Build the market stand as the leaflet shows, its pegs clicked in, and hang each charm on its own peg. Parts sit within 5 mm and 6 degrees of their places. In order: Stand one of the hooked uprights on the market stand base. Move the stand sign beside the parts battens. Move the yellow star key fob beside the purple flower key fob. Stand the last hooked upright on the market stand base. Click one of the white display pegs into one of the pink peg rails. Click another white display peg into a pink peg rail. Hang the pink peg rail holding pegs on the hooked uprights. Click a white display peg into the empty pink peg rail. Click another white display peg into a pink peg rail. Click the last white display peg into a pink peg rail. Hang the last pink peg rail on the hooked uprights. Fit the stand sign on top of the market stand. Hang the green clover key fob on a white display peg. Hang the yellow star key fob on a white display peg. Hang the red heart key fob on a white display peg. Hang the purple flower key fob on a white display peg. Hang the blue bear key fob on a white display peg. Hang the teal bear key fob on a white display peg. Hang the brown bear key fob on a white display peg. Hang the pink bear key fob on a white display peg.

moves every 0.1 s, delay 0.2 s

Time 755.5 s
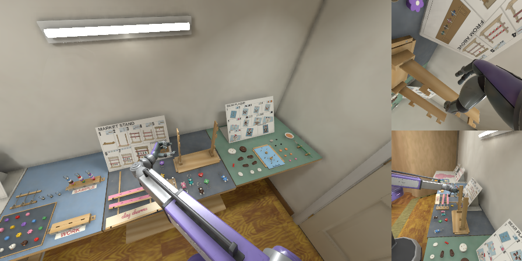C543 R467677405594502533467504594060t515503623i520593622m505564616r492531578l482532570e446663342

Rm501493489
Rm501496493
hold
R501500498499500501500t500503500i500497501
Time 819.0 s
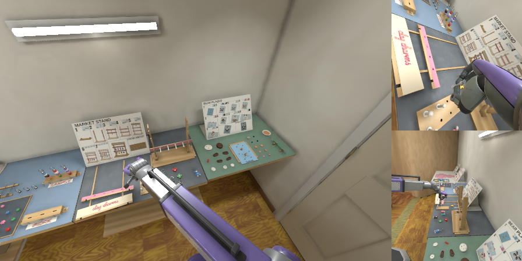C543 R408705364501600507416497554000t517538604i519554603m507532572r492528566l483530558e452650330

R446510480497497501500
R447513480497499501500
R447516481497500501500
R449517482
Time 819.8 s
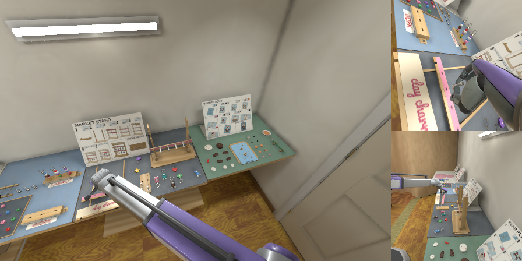C543 R367713350500600501414500551000t517538604i519554603m507532570r492528565l483531556e414657324

R488506496
R495502498
hold
hold
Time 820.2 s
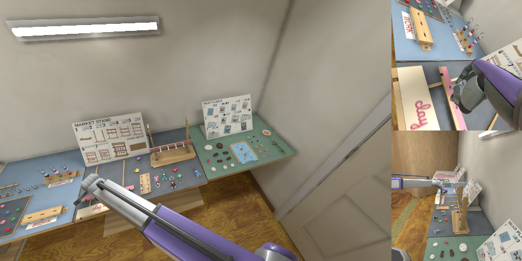C543 R356718348500600500415500553000t517538604i519554603m507532570r492528565l483531556e404661322

hold
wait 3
R501502499498500498500
R500504499496500496500
R500505500495500496500
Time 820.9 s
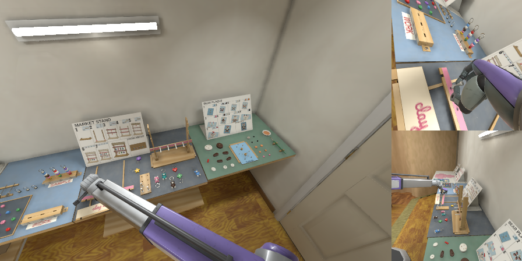C543 R356718348500600500415500553000t517538604i519554603m507532570r492528565l483531556e404662322

R500505500495500497500
R500505501497500498500
R500504502
R500505501
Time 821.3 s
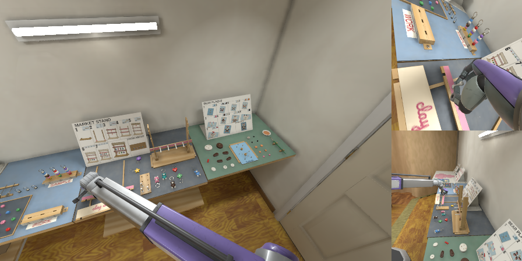C543 R356720347505600493415508552000t517538604i519554603m507532570r492528565l483531556e401662325

R501506500
R501507499
R501508499
R500509498
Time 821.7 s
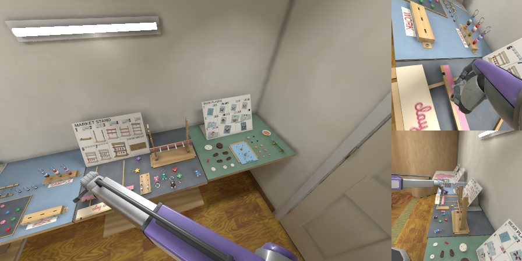C543 R356721348505600493415508552000t517539603i520554603m507532570r492528565l483531556e400663326

R500511498
R501511498
R501509499
R501509499t502506497i501496499m500501499r500501498
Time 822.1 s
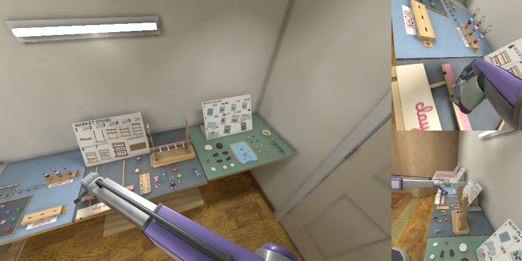C543 R355723348505600493415508552000t517539603i520554601m507532570r492528565l483531556e400665326

hold
hold
hold
R501506499t501503499i500498500r500500499
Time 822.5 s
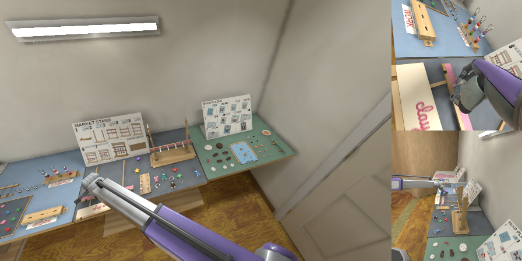C543 R355723348505600493415508552000t518539603i520554601m507533570r492529564l483531556e400665326

R500504499t499500500i499500500r500499500
R500502499t500499500i500501500r500499500
R501500499r500500499
R501496499t500498500i500501500r500501500
R501492499
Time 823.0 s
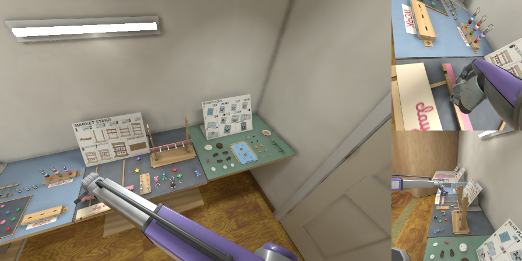C543 R355723348505600493415508552000t517538602i520555601m507533570r493528565l484531556e400665326

R501485499t500494501i499505502m500500501l500500501
R502479499t500491502i498510503m500501508r499501506l499500502
R506475500500501500500t500494501i498508503m500502509r499501507l499500508
R513475500501503501500t500499500m500502509r499500504l500499508
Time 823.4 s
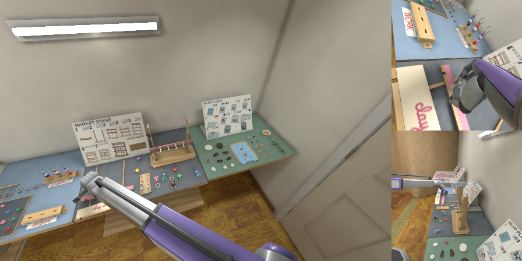C543 R356720348505600493415508552000t517533603i520558603m507533570r493529565l483531557e401663326

R524477502502505502500m500501504r499501507l500501509
R536479503502507502500t500502500m500501503r500501503l500500505
R547483504502509502500m500501503r500501503l500501502
R553486504503510502500r500501502l500501502
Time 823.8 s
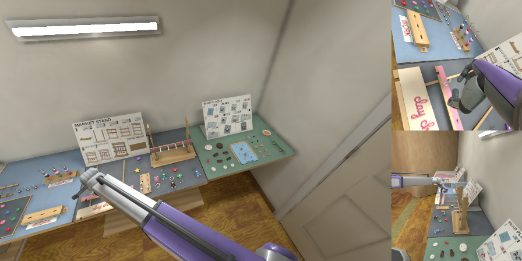C543 R362710349503600494418506556004t517530604i518565605m507534580r491530575l483531566e406655325

R558489505503511502500m499501503l500501502
R561492506503512501500m499501503l500501502
R562496505502512501500l500501502
R562501505502512501500m500501502l500501502
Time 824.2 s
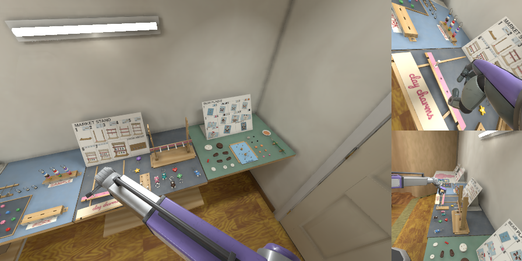C543 R382705351499600497426501567004t517531604i518565605m506535583r491531577l482532568e424650321

R562505505501512500500m500501502
R561508506501512499500
R558512506501512499500
R555515506501511498500m500500501
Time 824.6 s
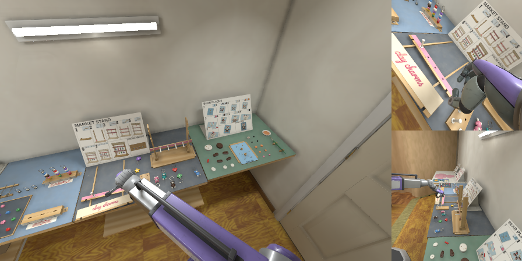C543 R406705354497600500438499578004t517531604i518565605m506536586r491531578l482532570e445650318

R547516505500509498500
R537514504500508498500
R526512503
R515507501500503499500
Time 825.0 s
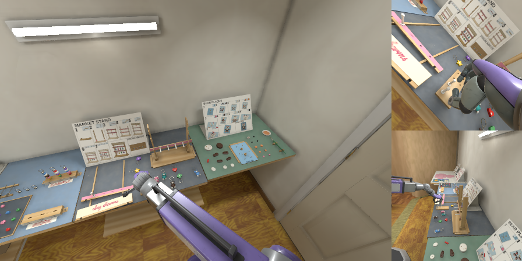C543 R426711356499600500449499586004t517531604i518565605m506536587r491531578l482532570e461654316

R507504500
hold
hold
hold
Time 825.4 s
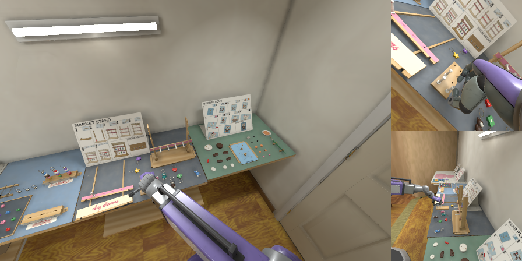C543 R431713357499600500452500588004t517531604i518565605m506536587r491531578l482532570e466656316

hold
R501505499
R501510499500501499500
R501516499
R501518499
R501517499
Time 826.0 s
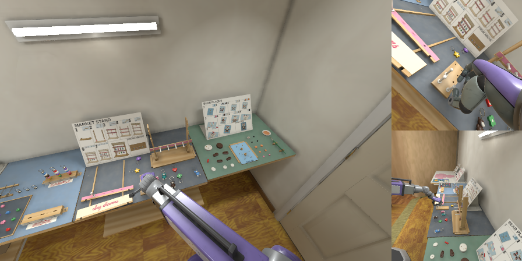C543 R431715357500600500453500588004t517531604i518565605m506536587r491531578l482532570e466658316

R501513499
hold
R501503499
hold
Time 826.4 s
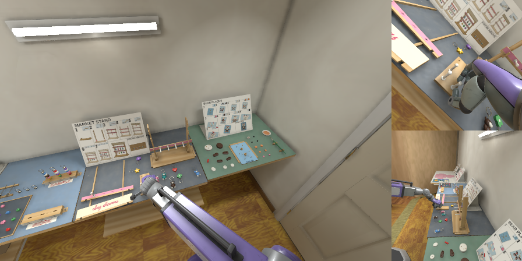C543 R431722357501600500453500588004t517531604i518565605m506536587r491531578l482532570e466663316

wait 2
Rt500503500i500497499
Rt500505500i500495499
hold
Ri500496499
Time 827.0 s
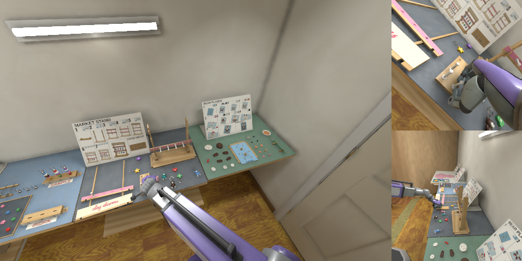C543 R431722357501600500453500588002t517533604i518564605m506536587r491531578l482532570e466664316

Ri500496499
Rt500501500i500496499
Rt500502500i500496499
Rt500503500i500496499
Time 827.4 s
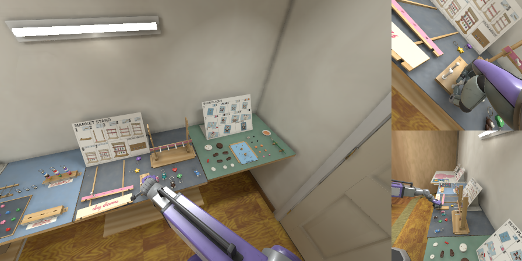C543 R431722357501600500453500588000t517537604i519558604m506536587r491531578l482532570e466664316

Rt500504500i500496499
Rt500501499i500499499m500500499
Rt501503497i501497498m500499496r500499496l501499498
Rt501505496i501495497m500498496l501499496
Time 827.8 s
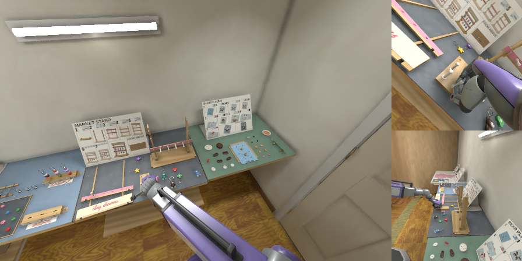C543 R431722357501600500453500588000t517538605i519556603m506536587r491531578l482532570e466663316

R500499499i501495497m500498496r500499496l502499496
R500497499t501506497i501494497m500498496r500499496l502500496
R500491499m500498496r500499496l501500496
R499484499502499500500m500499496r500499496l501499496
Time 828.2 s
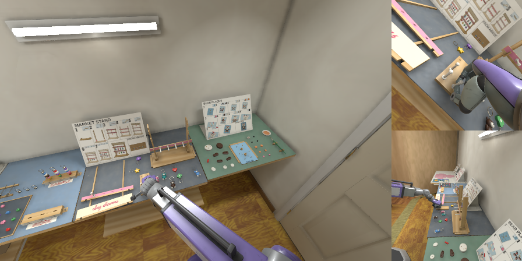C543 R431722357501600500453500588000t517539603i520555603m506534582r492530574l483531565e465663316

R494477499504498499500m501499496r500499496l501499496
R487471498506498497500t501504498i501497498m501499496r500499496l501500496
R477470497506498497500t500502499i500498499m500499496r500499496l500500498
R467473495505499497500m500500497r500500497l500501501
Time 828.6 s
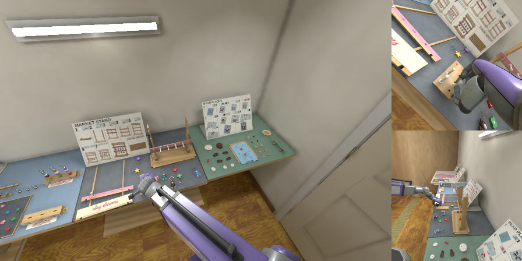C543 R430715357502600503452498588000t517539604i520554603m507533577r492529570l484530560e465659315

R458480493t500503498m500501499
R451487492m500501501r500501499l500500503
R446495491499500501500l500500502
R444503490498500501500t501504498i501496498m499500500r500500498l500500501
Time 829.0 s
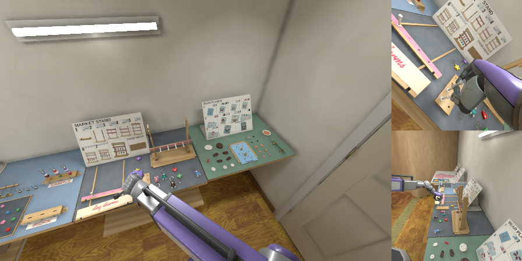C543 R414705355505599509451495587000t517538604i519555603m507533574r492529568l483531560e449651312

R444509491497501501500t501505498i501496497m500500498r500500497l501500499
R445512492496501502500t501505497i501495497m500499497r500500496l501500498
R446516494496501503500t501506497m500499497r500500496
R448519495497501503500i501495497m500500497l500500499
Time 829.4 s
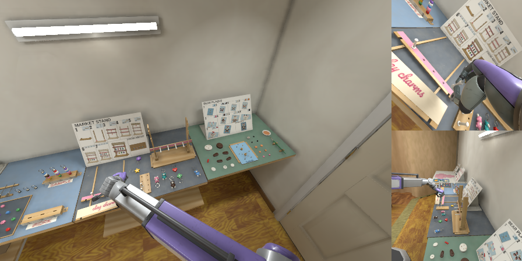C543 R395707353505600506452497588000t517539604i520554603m507533574r492529567l483531559e433652312

R454519497497501503500t501507497i501495497m500500498r500500497
R462517498
R473513499499500502500
R483509500500500502500t501505497m500500499l501500500
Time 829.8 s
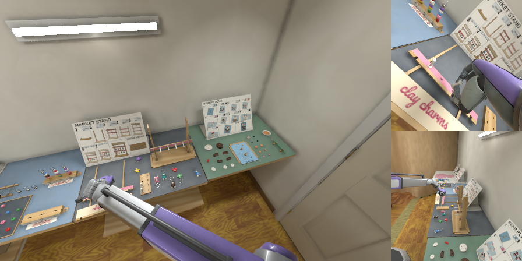C543 R375714351502600501453500588000t517539604i520554602m507533571r492529565l483531557e414658314

R492505499t501503498i501497499m501500500
Ri501498499m500500503r499500500l501500502
Ri500498499m500500504r499500502l501500504
Rm499500504
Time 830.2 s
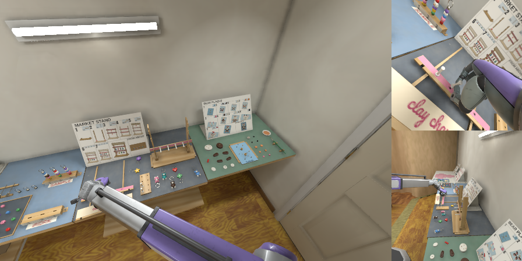C543 R368718351500600500453500588000t517539604i520554603m507533570r493529564l483531557e407662315

Rm500501503r500501502l501500504
hold
hold
hold
R501501500497500500500
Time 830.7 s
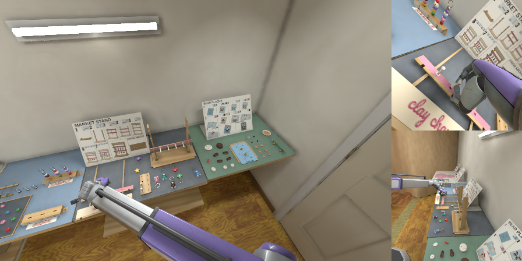C543 R368718351500600500453500588000t518539604i519554603m507533575r492530568l483530561e407662315

R501503500494500500500
R501505501492500500500
R501505501494500500500
R501505502496500500500
R501504501
